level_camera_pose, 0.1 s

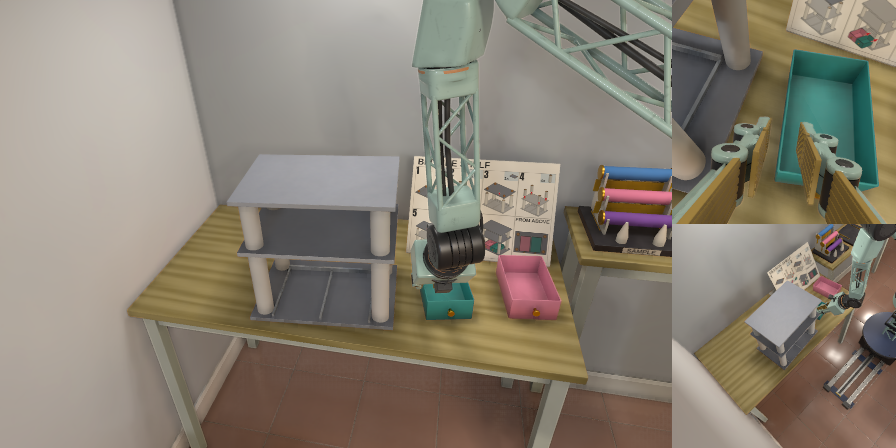R 191 757 908, 0 78 63, 100 0 0, 30. Base. Camera 876, -3 54 84, 100 5 0
R548689477500578563600500500030 B500500500

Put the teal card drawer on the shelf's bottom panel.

R548693478
